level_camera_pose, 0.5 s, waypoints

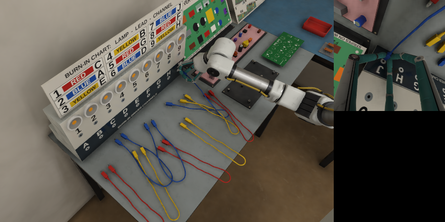R 84 904 849, -43 82 38, -66 0 -75, 7, tips 0 -15 198, 5 5 197, -6 4 198. Base. Camera 957, 1 82 58, 100 -1 0
R521726462457582538434500425007t500500500i500500500m500500500 B500500500

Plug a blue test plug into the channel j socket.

R517726465457581540432500426017t500528489i492480493m511479492
